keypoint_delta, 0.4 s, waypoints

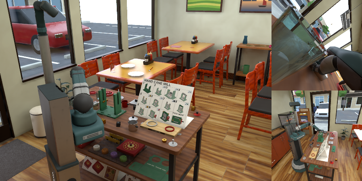R -530 859 1996, 1 91 41, -41 -37 84, 0, tips 15 42 124, 24 56 126, 7 55 125. Base. Camera 878, -1 36 93, 100 2 0

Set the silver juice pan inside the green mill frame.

R500476500500500500500500500t502521491i498489496m498490495 B500500500
